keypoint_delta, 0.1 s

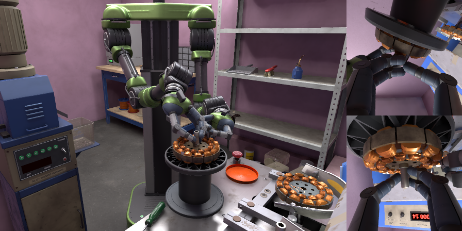R 62 278 620, 46 61 -64, 81 0 58, 7, tips 0 -13 146, 12 13 147, -12 9 146. L 104 286 668, -50 -3 -86, 83 26 -49, 0, tips 0 7 129, 12 -6 130, -12 -4 129. Camera 480, 0 33 94, 100 0 0

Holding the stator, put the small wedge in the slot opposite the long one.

R500500500506500505494500496t500510496i500491497m500495498 L499488498500524502499524501t500497498i500502500m500500500
